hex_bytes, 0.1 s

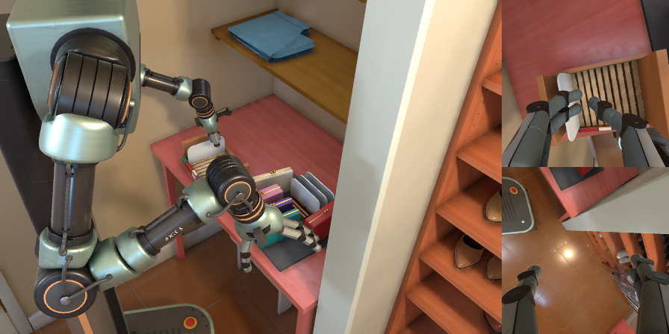R 60 788 626, 40 91 7, 91 -40 10, 126, tips 0 -75 146, 12 74 147, -12 74 147. L -118 1057 1325, 15 96 23, 28 18 -94, 9, tips 0 13 146, 12 -13 146, -12 -13 146. Base. Camera 1185, 0 66 75, 100 0 0

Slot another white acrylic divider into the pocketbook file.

80080080080080080000080080080080080080080080080080A8067F6800800800EE5800800800800800800800800800800800800
